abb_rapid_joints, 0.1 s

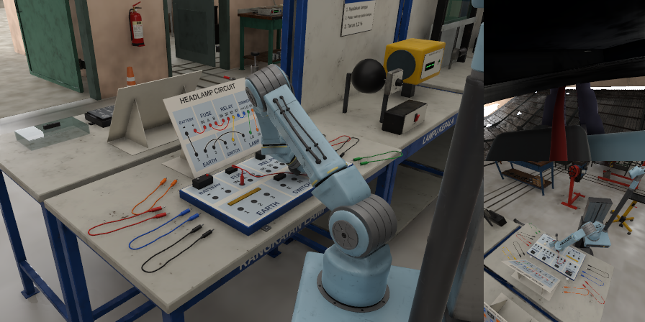R joints 35 51 -30 106 -58 53 -60, 200 -486 14, -73 -34 -59, 43 -90 0, 11. Torso joints 515. Base. Camera 112 801 666, 24 -87 -43, -96 -27 0
MoveAbsJ [35.2,51.0,-30.3,105.8,-58.1,53.1,-60.1], vmax, fine, tool0;
g_MoveTo 11.1;
Set_torso [514.8];
Set_base [0.0,0.0,0.0];

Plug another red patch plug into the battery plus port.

MoveAbsJ [35.3,51.0,-30.1,105.9,-58.0,53.1,-60.3], vmax, fine, tool0;
g_MoveTo 0.0;
Set_base [0.0,-0.1,0.0];
